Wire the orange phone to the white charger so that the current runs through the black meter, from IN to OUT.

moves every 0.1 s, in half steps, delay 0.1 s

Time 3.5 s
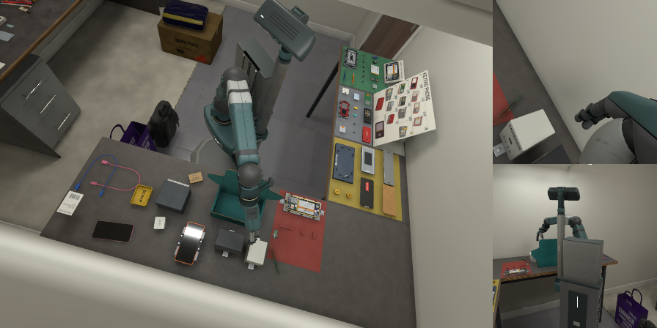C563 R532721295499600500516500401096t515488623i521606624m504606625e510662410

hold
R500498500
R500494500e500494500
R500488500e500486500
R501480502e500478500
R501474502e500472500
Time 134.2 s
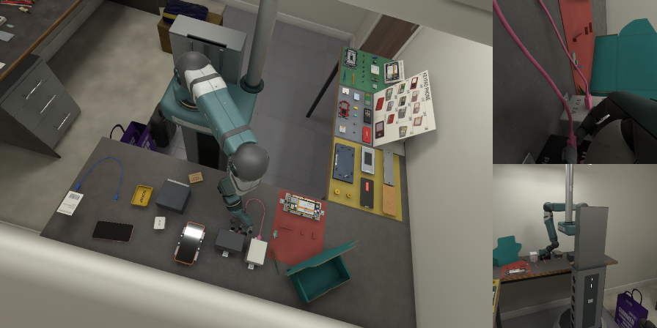C563 R527765294478575438594500466001t521535606i518558608m507545563e519637317

R502502506500498500500t498520488i505478483
R503502512
R503502518500498500500
R501500525500496500500
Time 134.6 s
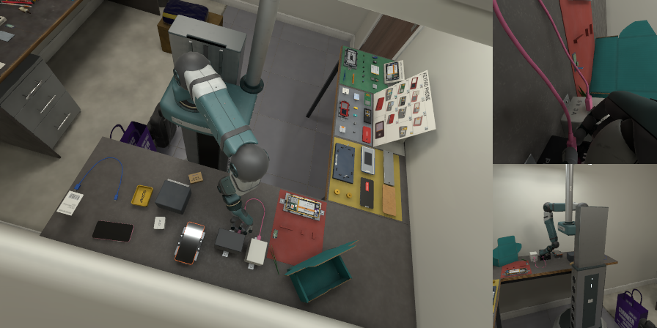C563 R527766295479575438595499467001t519535607i519558608m507545563e520638317

R500500544502494499500
R500502560504492499500
R500502575504490501500
R501502583506490500500
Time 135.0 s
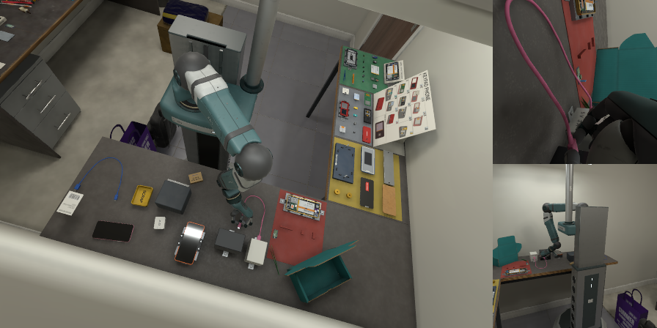C563 R527766306482576438596500472001t516535607i519558608m507545563e525640320

R499502584506490498500
R498502575506488498500
R499502556504490501500
R500502537504494501500
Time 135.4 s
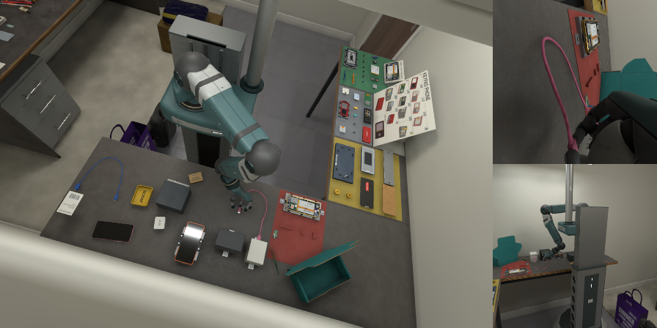C563 R527766321487579440598500479001t516535607i519558608m507545563e530643325

R499502519
hold
hold
Rt504521486i505479483
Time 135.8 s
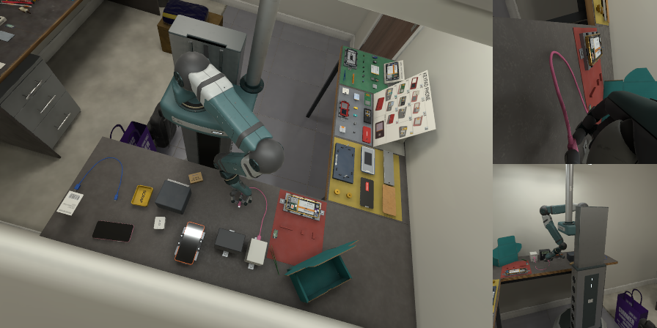C563 R527767326488580441598501482001t516535607i519558608m507545563e532644327

B501500500
B510500500
B523500500
B532500500
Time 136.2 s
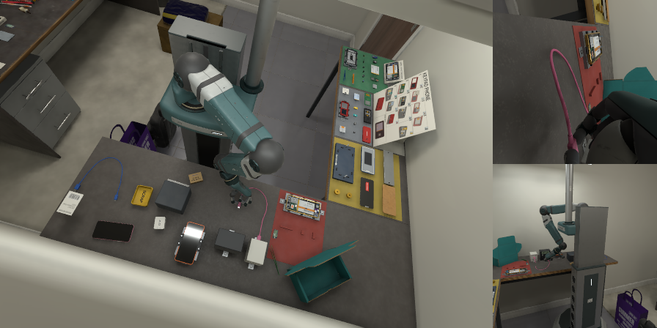C563 R527766324488579440598501482001t517535607i518558608m507545563e532644325

B530500500
B517500500
hold
hold
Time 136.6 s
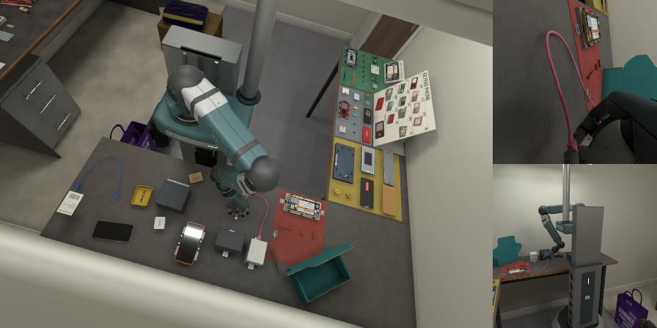C563 R524767313488580441598501482001t517535607i518558608m507545563e530644314

hold
hold
hold
hold
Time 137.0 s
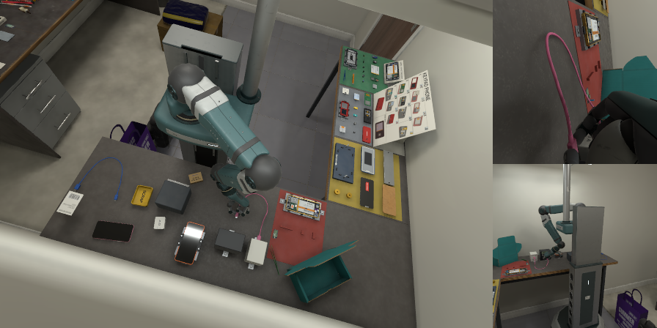C563 R524767314488580441598501482001t518535607i518558608m507545563e530644314

R504494493
R506490477498502501500
R512482461497502503500
R517474450497502503500
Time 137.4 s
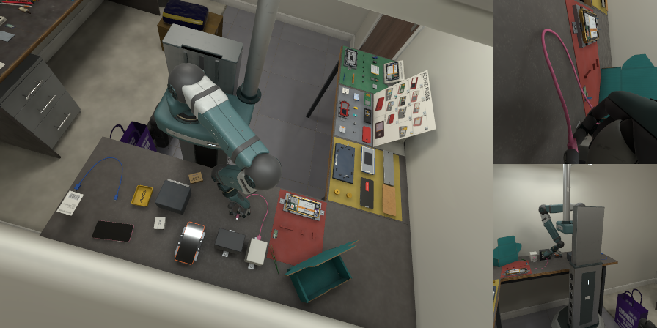C563 R525765311487579440598501481001t518535607i518558608m507545563e529643314

R514474446497504503500
R508478448497504503500
R501484460498504501500
R499490475498504501500
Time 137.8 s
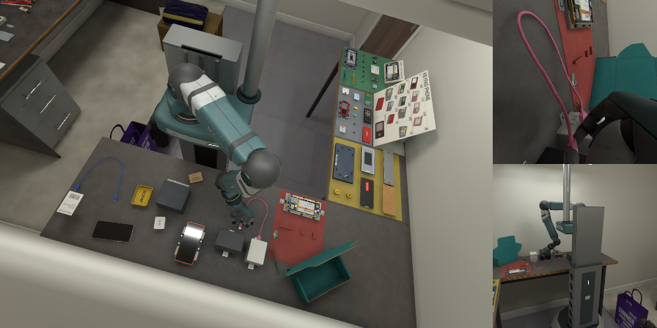C563 R528760299484577439598503479001t518535607i518558608m507545563e526633311

R499496488
R499498496500502500500
hold
hold
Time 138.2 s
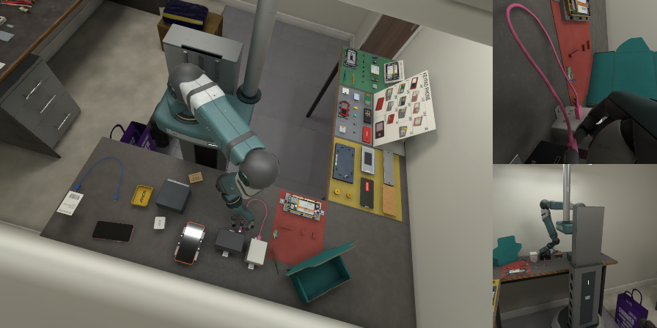C563 R528759297483577439597503477001t518535607i518558608m507545563e524631310

R500510500
R498520499
R497526497
R496528495500502500500
